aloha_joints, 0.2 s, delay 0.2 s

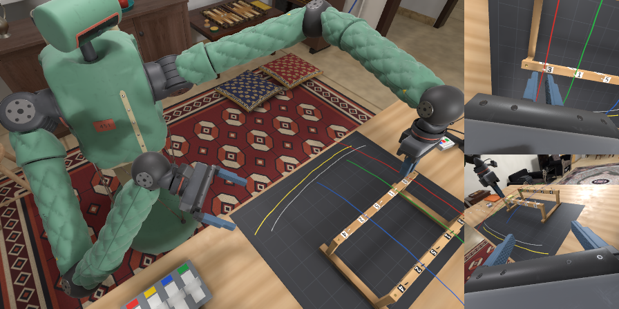R joints 53 5 -41 124 -150 81 24, 679 199 1035, 62 72 -31, 76 -66 0, 110. L joints -38 115 39 85 -73 82 17, 782 679 990, 14 2 -99, 11 -99 0, 16. Torso joints 457. Camera 960 50 1586, -58 29 -76, 46 89 -1
[-0.656, 2.005, 0.673, 1.477, -1.278, 1.430, 0.295, 0.15, 0.922, 0.080, -0.717, 2.159, -2.621, 1.405, 0.424, 1.00, 0.457]

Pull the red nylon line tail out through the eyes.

[-0.655, 1.992, 0.676, 1.497, -1.354, 1.271, 0.355, 0.15, 0.922, 0.080, -0.717, 2.158, -2.621, 1.405, 0.424, 1.00, 0.458]
